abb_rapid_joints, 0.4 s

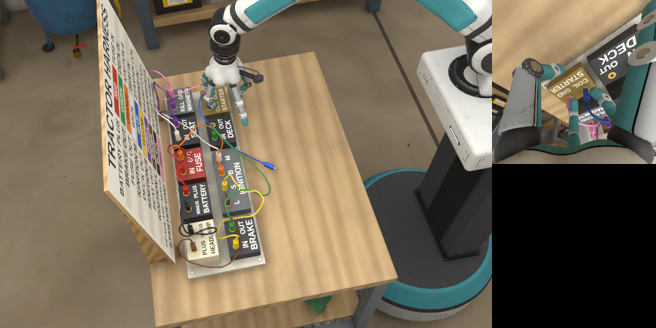R joints 19 46 83 2 46 -21, 670 -205 75, 9 0 -100, 100 0 9, 60, tips 0 -38 147, 113 -37 129, 22 30 146, -23 30 146, -113 -37 129. Torso joints 745. Base. Camera 731 747 1171, -6 -55 -84, -98 18 -5
MoveAbsJ [19.3,45.9,82.9,2.4,46.3,-21.0], vmax, fine, tool0;
g_MoveTo 59.7;
Set_thumb [0.0,-38.1,146.7];
Set_index [112.6,-36.9,128.9];
Set_middle [22.0,30.2,146.4];
Set_ring [-22.7,30.5,146.3];
Set_little [-113.0,-36.5,129.0];
Set_torso [745.1];
Set_base [0.0,0.0,0.0];

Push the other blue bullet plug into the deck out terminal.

MoveAbsJ [18.0,45.5,77.0,-0.1,58.5,-11.6], vmax, fine, tool0;
g_MoveTo 48.3;
Set_thumb [0.0,-33.1,146.8];
Set_index [113.0,-36.9,128.9];
Set_middle [19.0,26.2,146.4];
Set_ring [-17.6,23.5,146.2];
Set_little [-113.8,-36.8,128.0];
